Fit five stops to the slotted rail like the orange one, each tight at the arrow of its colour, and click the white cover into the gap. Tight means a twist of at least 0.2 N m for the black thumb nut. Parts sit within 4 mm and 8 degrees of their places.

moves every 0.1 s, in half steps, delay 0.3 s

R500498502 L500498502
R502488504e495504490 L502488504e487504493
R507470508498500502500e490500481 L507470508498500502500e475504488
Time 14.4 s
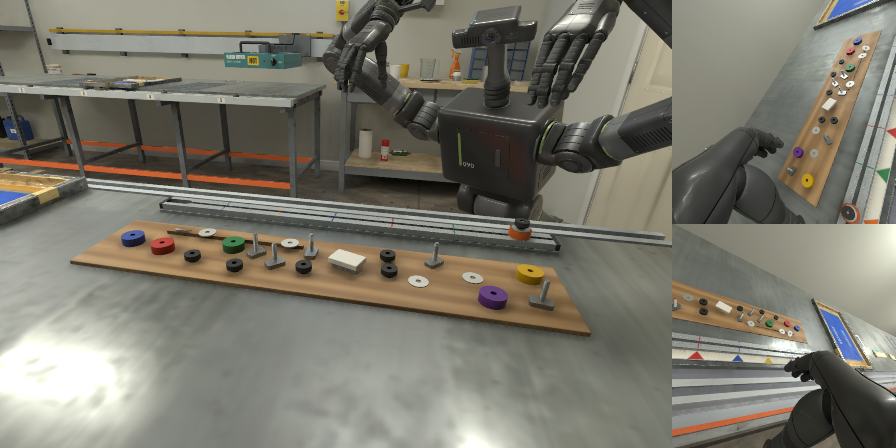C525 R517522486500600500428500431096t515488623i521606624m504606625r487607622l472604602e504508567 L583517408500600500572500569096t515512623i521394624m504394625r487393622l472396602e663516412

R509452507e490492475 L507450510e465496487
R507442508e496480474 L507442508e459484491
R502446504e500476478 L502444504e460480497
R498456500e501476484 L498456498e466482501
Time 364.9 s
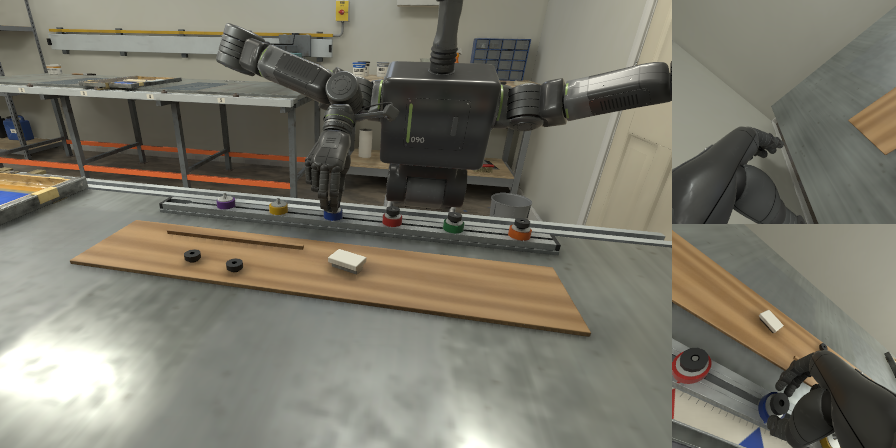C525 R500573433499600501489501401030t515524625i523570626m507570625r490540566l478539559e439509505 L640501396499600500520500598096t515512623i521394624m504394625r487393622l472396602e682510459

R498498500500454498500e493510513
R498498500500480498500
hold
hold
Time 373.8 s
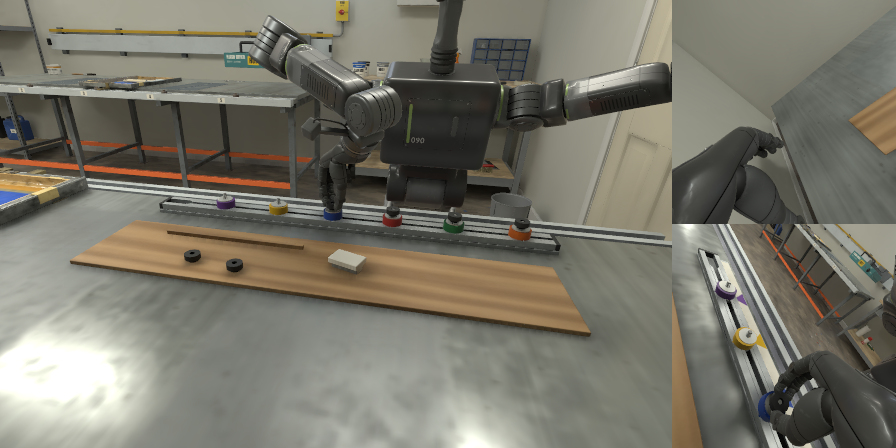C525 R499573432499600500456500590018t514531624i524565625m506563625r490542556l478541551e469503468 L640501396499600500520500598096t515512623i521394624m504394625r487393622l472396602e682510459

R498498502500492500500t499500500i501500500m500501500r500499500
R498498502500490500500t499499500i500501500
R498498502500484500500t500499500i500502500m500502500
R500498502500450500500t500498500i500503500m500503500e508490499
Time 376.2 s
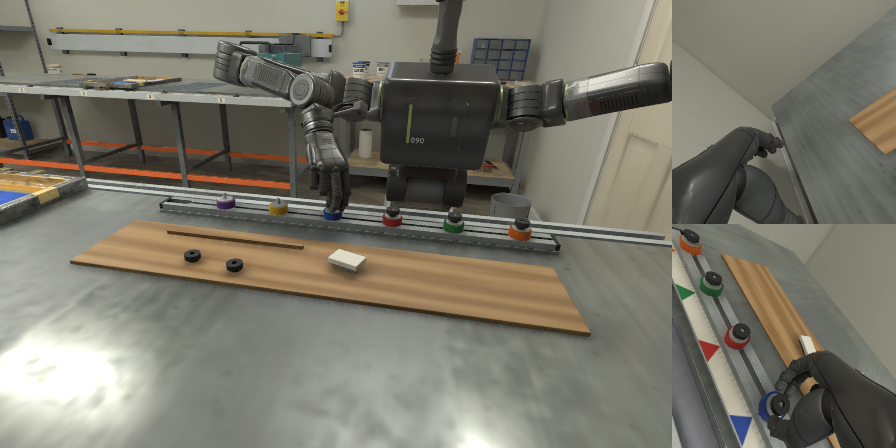C525 R499573433499600500544500410030t515524624i524569625m506569625r490540566l478539559e435514511 L640501396500600500520500598096t515512623i521394624m504394625r487393622l472396602e682510459

hold
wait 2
R500500504
hold
R500498502
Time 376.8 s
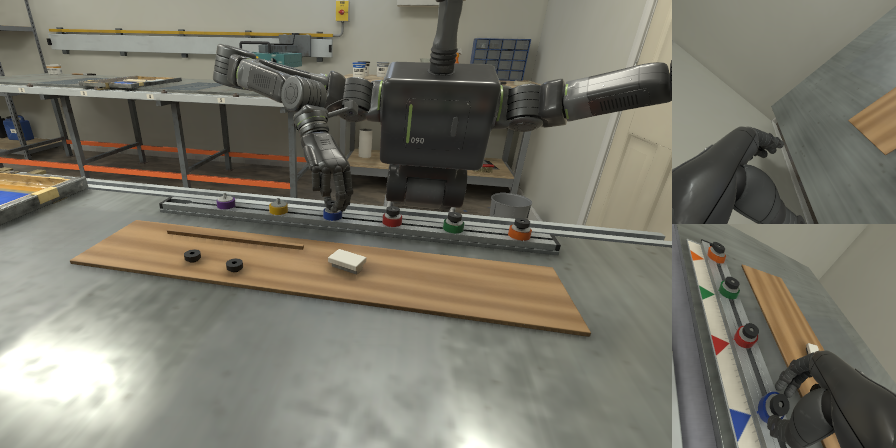C525 R499573432500600499548499412030t515524624i524569625m506569625r490540566l478539559e435515512 L640501396500600500520500598096t515512623i521394624m504394625r487393622l472396602e682510459

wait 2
R498498502500504500500t500502500i500498500m500498500
R496498502500508500500t500505500i500496500m500495500
R496498502500510500500
R498498502500510500500t500504500i500496500m500495500e504490498
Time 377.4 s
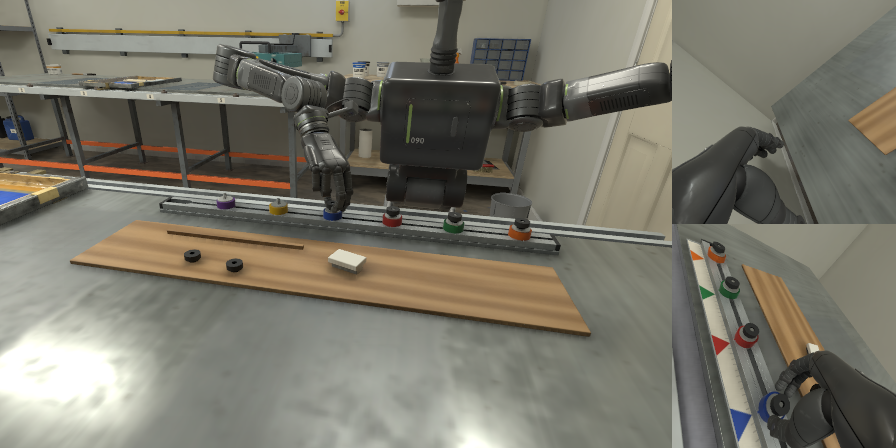C525 R499573432500600500547500412030t515524624i524569625m506569625r490540566l478539559e435515512 L640501396500600500520500598096t515512623i521394624m504394625r487393622l472396602e682510459

R502498502500514500500t500504500i500496500m500495500
R502498502500522500500t500499500i499495500m501500500
R502500502502544500500t500503499i499499500m500499499e503504482
R500500502500568500500t501509497i499498499m500497498r500500498l500500498e505522463
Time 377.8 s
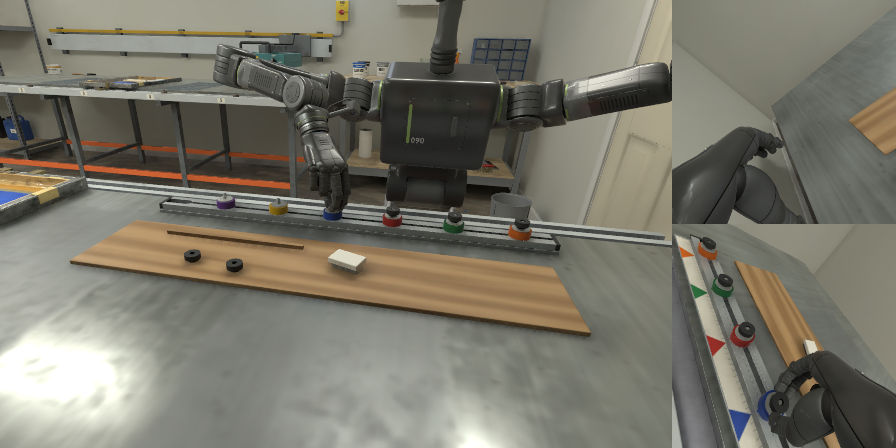C525 R499573433500600500541500409021t515528624i524565625m506564625r490540566l478539559e435513512 L640501396500600500520500598096t515512623i521394624m504394625r487393622l472396602e682510459

R500500502500588500500t502515496i499496498m499493497r500500497l501500497e512512445
R500498502500600500500t503515496i499495498
R502496500500606500500r500500497l501501497
R502498500500608502500t502513497i499494499r500500497e562458399
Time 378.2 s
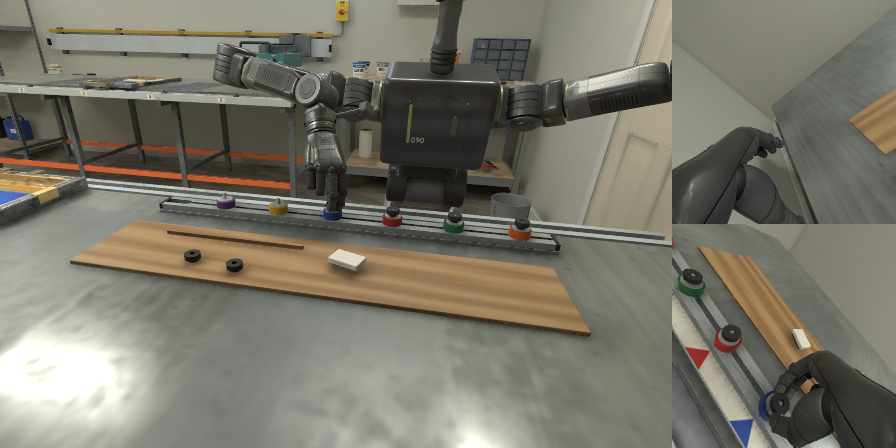C525 R499574433500600500506500400020t514529624i524564625m506564625r490540565l478539558e436515506 L640502396500600500520500598096t515512623i521394624m504394625r487393622l472396602e682510459

R502498500500610502500l500500498e579450400
R500498500500610502500r500500497l500500498
R500498502500608502500e580462424
R500498502502608500500r500501497l500501498e581458438
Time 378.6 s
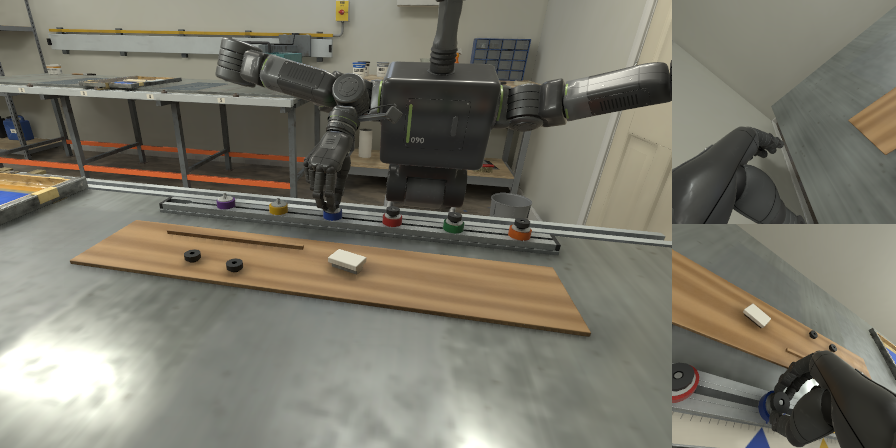C525 R499574432501600500438501422019t515530624i523564625m506564625r490540561l479540555e448508487 L640502396500600500520500598096t515512623i521394624m504394625r487393622l472396602e682510459

R500498502502610500500e575458452
R500498502502610500500
R498498502502610500500i499494498r500501498l500501498e548494466
R498498502500610500500
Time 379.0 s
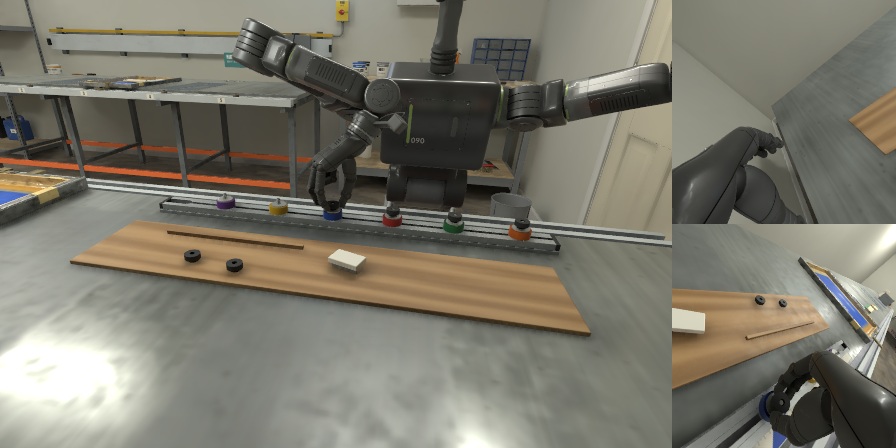C525 R499573432500600500401500486019t514530624i523564626m506564625r490541558l479541553e463500474 L640501396500600500520500598096t515512623i521394624m504394625r487393622l472396602e682509459

R500498502500608500500
R500498502500606500500r499502499e509514485
R498498502500584500500
R498496502500544500500
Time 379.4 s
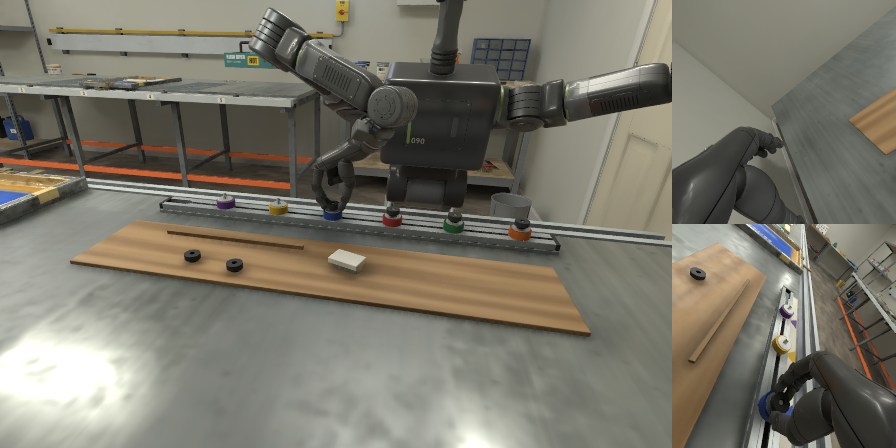C525 R499574432500600500419500559019t514530624i523564625m506564625r490542556l478542551e470501469 L640502396499600500520500598096t515512623i521394624m504394625r487393622l472396602e682510459

Rt502511497i500495498m500494498
Rt502509498i500496499m500495499
hold
hold
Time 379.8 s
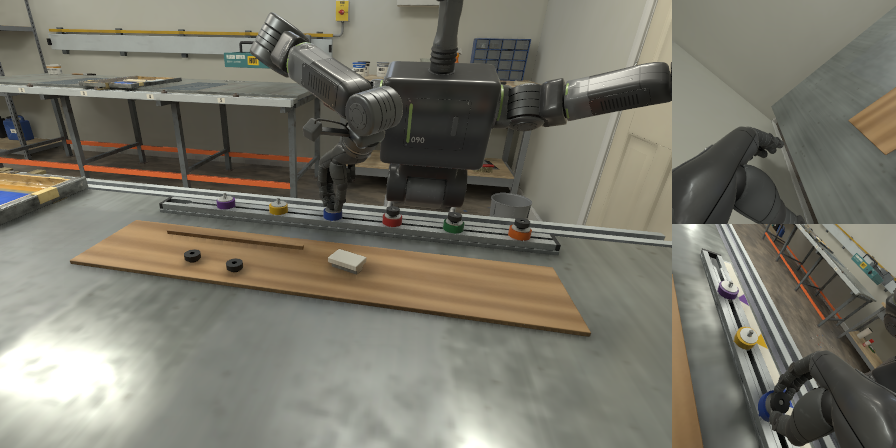C525 R499573432500600500456500590019t515530624i523564625m506564625r490543555l478542550e470502468 L640501396500600500520500598096t515512623i521394624m504394625r487393622l472396602e682509459

Rm500495498
hold
hold
hold
R498498502500498500500t501505499i500498499m500498499
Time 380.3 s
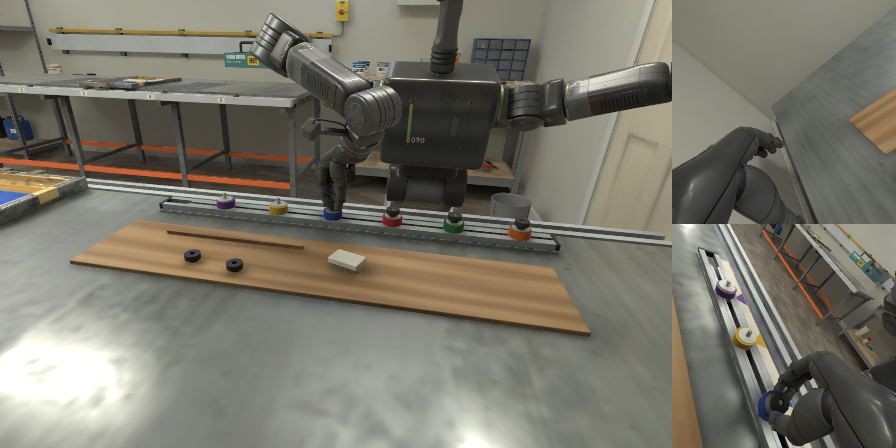C525 R499573432500600500455500589019t515529624i524564625m506564626r490543555l478542550e470502468 L640501396499600500520500598096t515512623i521394624m504394625r487393622l472396602e682509459

R498498502500494500500t499500500i500501500m500500501
R498498502500490500500t500499500m500501500
R498496502500482500500t500498500i500502500m500502500
R498498502500450500500t500498500i500502500m500502499
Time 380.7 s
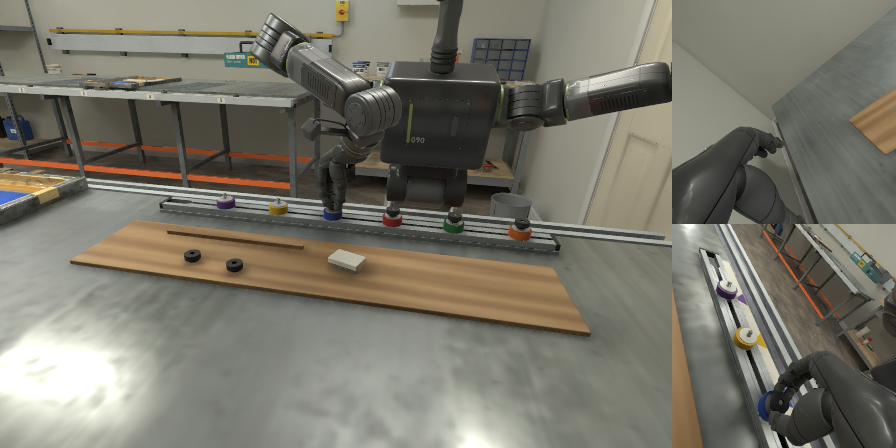C525 R499573432500600500454500589021t515529625i524565625m506564626r490543555l478542550e470502468 L640501396499600500520500598096t515512623i521394624m504394625r487393622l472396602e682509459

R498498504500416500500t500497500i500503500m500503500
R500498504500396500500t500497500i500503500m500504500r500499502l500499501e497482512
R500496502498392498500r501496504l501498505
R498498502498390500500r500499505l500499504
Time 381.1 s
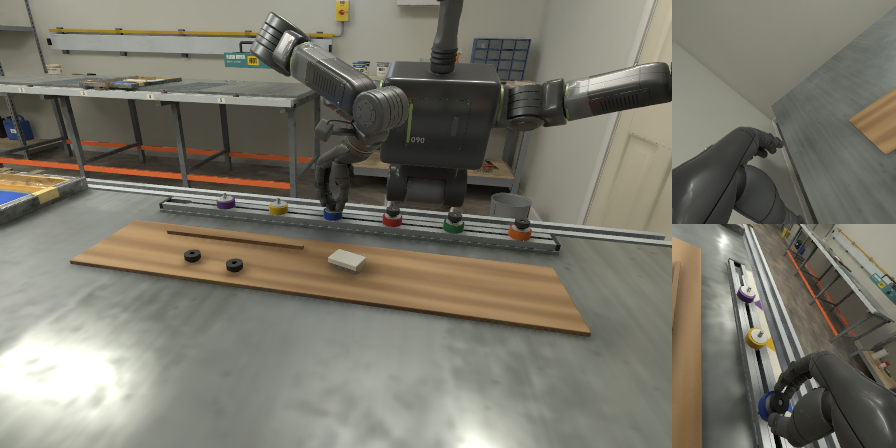C525 R499573432500600501427499568025t515526625i524567625m506567625r490543555l478542550e470501469 L640502396499600500520500598096t515512623i521394624m504394625r487393622l472396602e682509459

R498500502500392500500r500499503l501498504e465488537
R500498502500390500500i499500500r500500506l501499504
R500498502500390500500l501499504
R498496502500392500500r500500505e433510567
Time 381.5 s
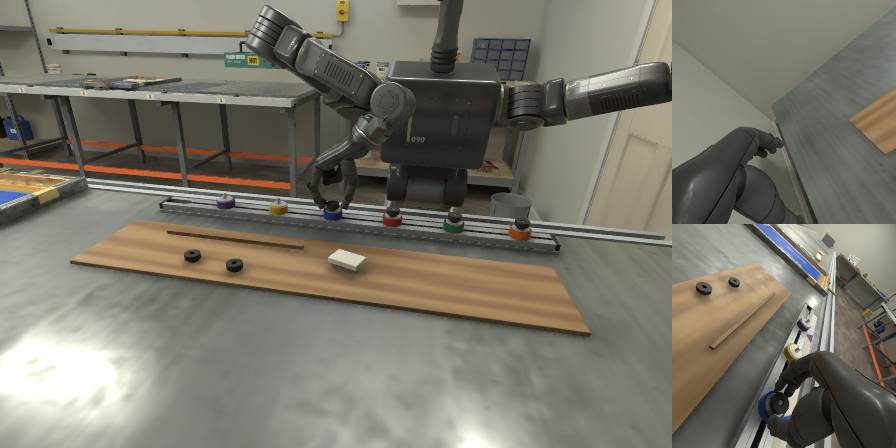C525 R499573432500600500400500498030t515524625i524569625m506570626r490541560l478540555e465497474 L640502396499600500520500598096t515512623i521394624m504394625r487393622l472396602e682509459

R498498502500392500500r500500502
R498498504500392500500l500500501
R498498504500390500500e425544594
R496498502498392498500
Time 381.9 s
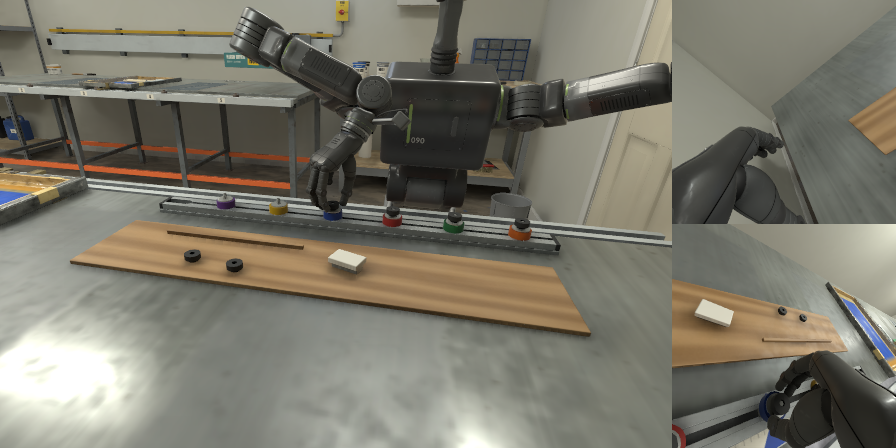C525 R500573432500600501430500429030t515524625i523569625m506570626r490541566l479539559e452499487 L640501396499600500520500598096t515512623i521394624m504394625r487393622l472396602e682510459

R496498502498398498500
R496500502500408498500e465540563
R498498500500416498500
R498496498500426498500
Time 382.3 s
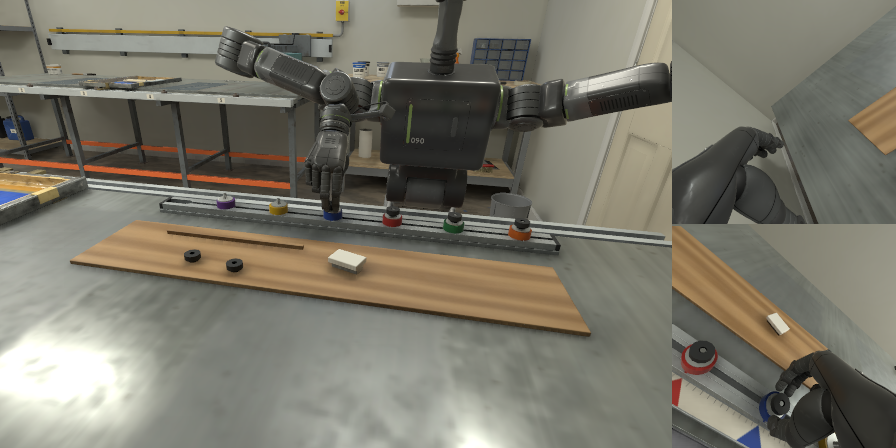C525 R499573433499600500498500400030t515524625i523569625m506570626r490540566l479539559e438509505 L640501396499600500520500598096t515512623i521394624m504394625r487393622l472396602e682510459

R498498500500452498500
hold
hold
hold
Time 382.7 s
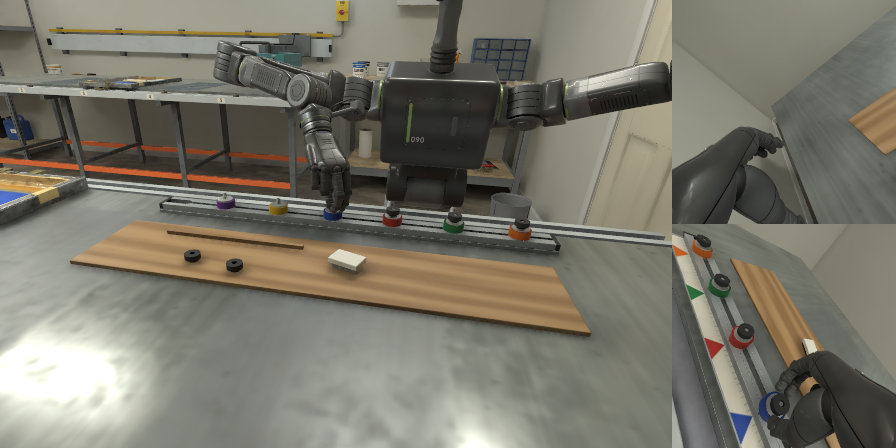C525 R499573432500600500546500411030t515524625i523569625m506570626r490540566l479539559e435514511 L640502396500600500520500598096t515512623i521394624m504394625r487393622l472396602e682509459

R498498502500504500500t500503500i500498500m500497500
R496500502500508500500t500506500i500495500m500494500
R496500502500510500500
R498498502500510500500t500505500i500495500m500494500
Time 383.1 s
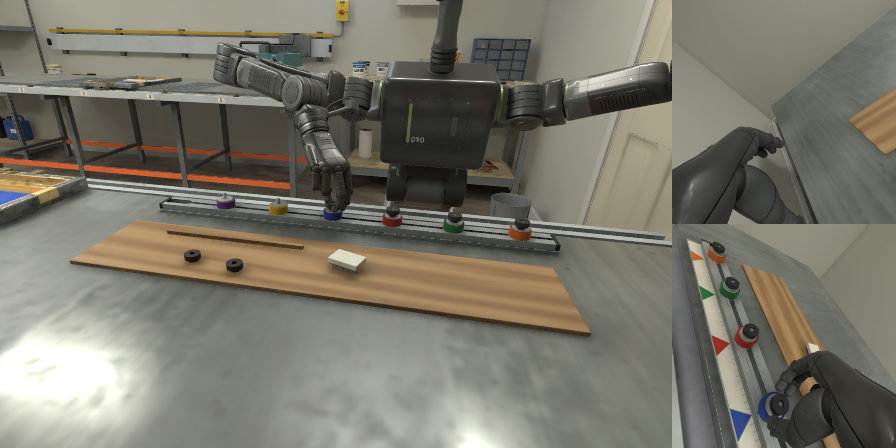C525 R499573433500600500547500412029t515525625i523569625m506569626r490540566l479539559e435514512 L640501396500600500520500598096t515512623i521394624m504394625r487393622l472396602e682509459

R500498502500514500500t500501500i501500500m500499500
R502498502500522500500t500506498i500498499m500497498r500500499
R502498502500546500500t501512496i499496498m500495497r500500497l501500498e503508482
R500498502500568500500t502515495i499493498m500493497e505518465
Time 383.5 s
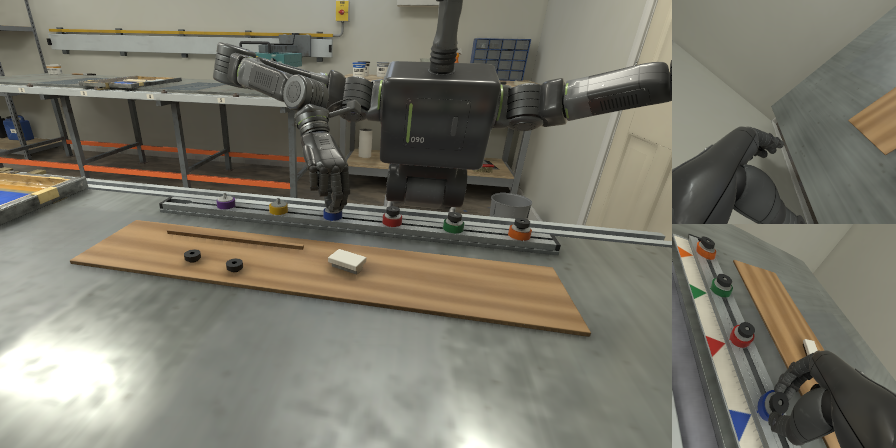C525 R499573433500600500540500408021t515528625i524565626m506564626r490540566l479539559e435514512 L640501396500600500520500598096t515512623i521394624m504394625r487393622l472396602e682509459

R500498500500586500500r500500497l501500497
R502498500500600500500m499492497r500500497l501500497
R502498500500606502500t502513497
R502498500500608502500r500500497l500500498
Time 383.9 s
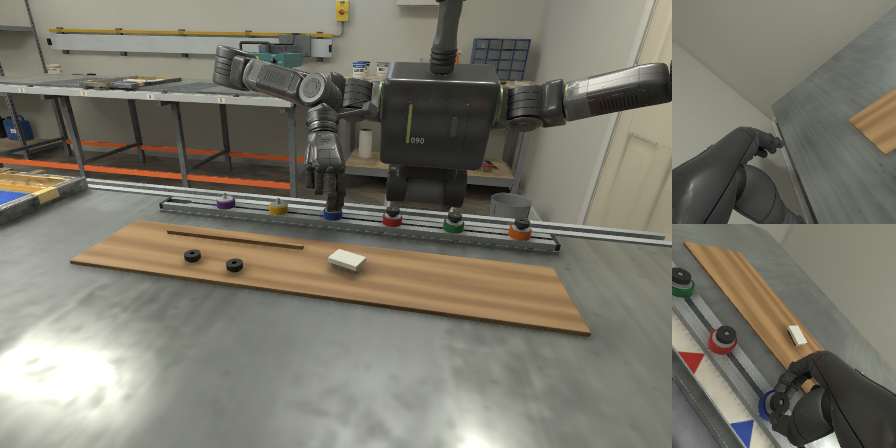C525 R499573433500600501498501400019t515530624i524564625m507565625r490540563l479539557e437515505 L640501396500600500520500598096t515512623i521394624m504394625r487393622l472396602e682509459

R500498500500608502500m500492497r500500497l500500498e575454404
R500498502500608502500
R500498502500608502500t503514496i499496499r500501497l500501498e578466424
R500498502500608500500e580458440
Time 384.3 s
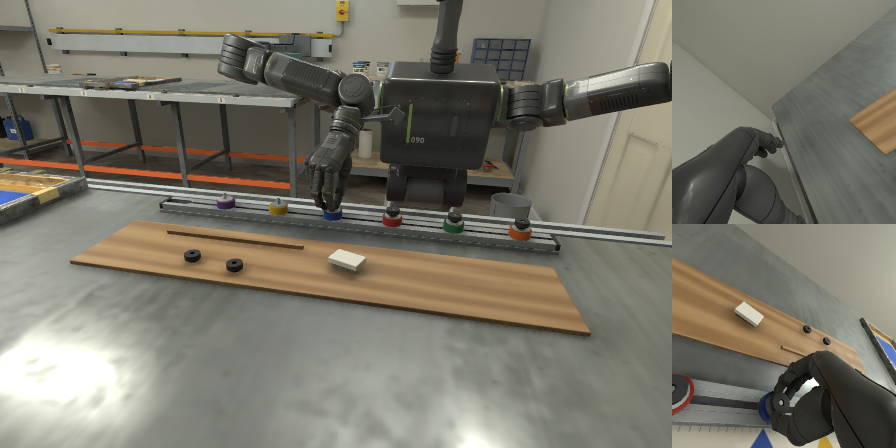C525 R499573432501600500430501428019t514530624i524563625m506564625r490540560l479539554e448507487 L640501396500600500520500598096t515512623i521394624m504394625r487393622l472396602e682509459

R498498502502610500500e575456454
R498498502502610500500r499501499l500501499
R498498502502608500500e541504465
R498498502500608500500
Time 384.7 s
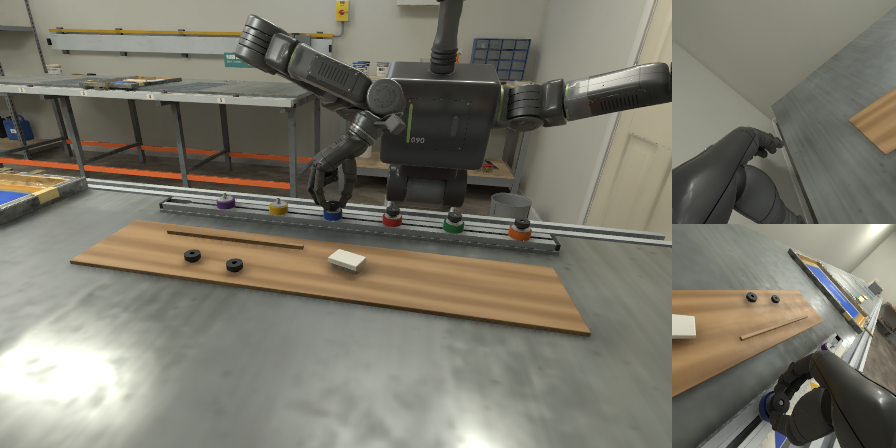C525 R499573432500600500400500496019t515530624i524564625m506564625r490541557l479540552e463499474 L640501396500600500520500598096t515512623i521394624m504394625r487393622l472396602e682509459

R498498502500608500500r500502499l500501499
R500498502500606500500e505516488
R500498502500586500500
R500498502500544500500
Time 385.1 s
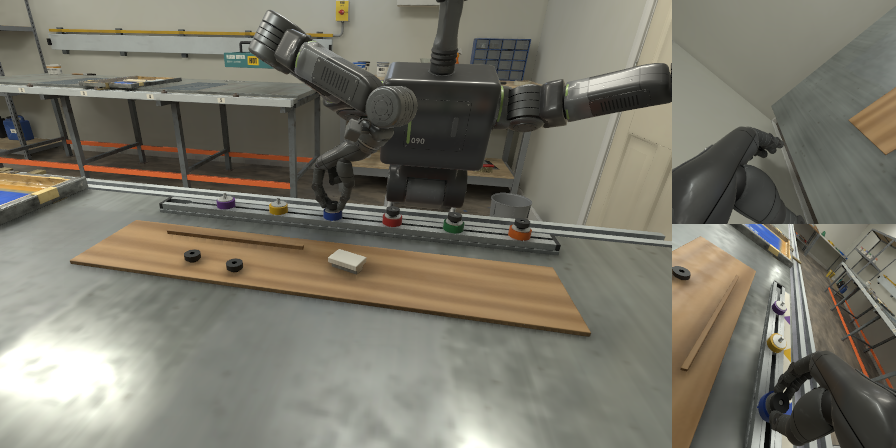C525 R499573432500600500425500566019t515530624i524564625m506564625r490542556l478541551e469501469 L640502396499600500520500598096t515512623i521394624m504394625r487393622l472396602e682510459

Rt501511497m500494498
Rt501509497i499497499m500495498
hold
Rt501507498m499496498
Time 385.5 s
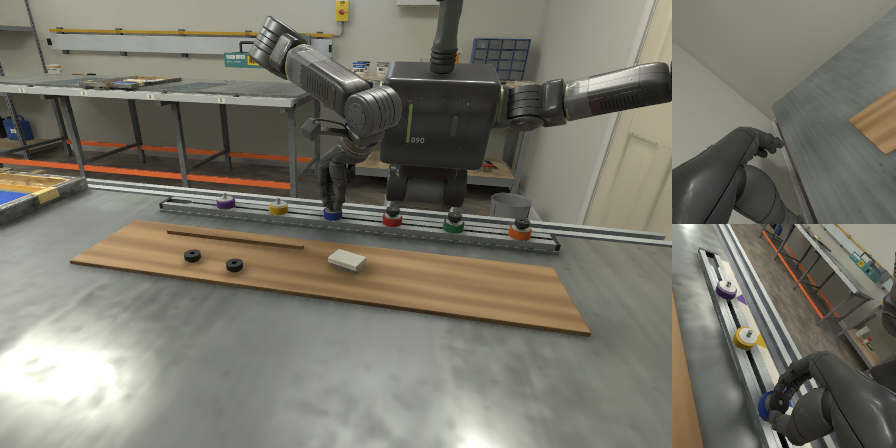C525 R499573432499600500456499590019t515530624i524564625m507564625r490543556l478542551e469503468 L640501396500600500520500598096t515512623i521394624m504394625r487393622l472396602e682510459

R498498502500498498500t500502500i500499500m500498500
R498498504500494500500t500500501i501500500m500501500
R498498504500490500500t500499500i500501500
R498498502498482500500t500499500i500502500m500502500
R498498502498452500500t500498499i500503500m500503500
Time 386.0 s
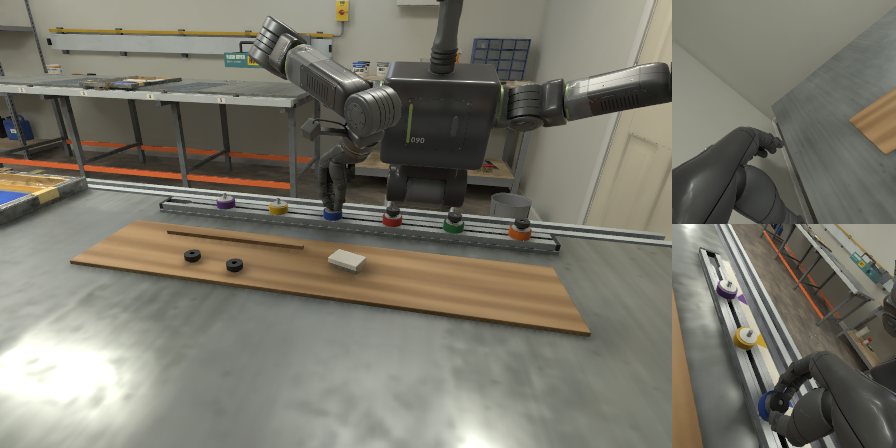C525 R499573432500600500454500589021t515528625i524565625m506565626r490543556l478542551e469503468 L640501396499600500520500598096t515512623i521394624m504394625r487393622l472396602e682510459

R498498502500416500500t500497500i500504500m500504500
R500498502500396500500i500502500e497482512
R500498502500392500500t500498500i500501500r500498504l500499504
R498498502500392500500r500499503l500499503
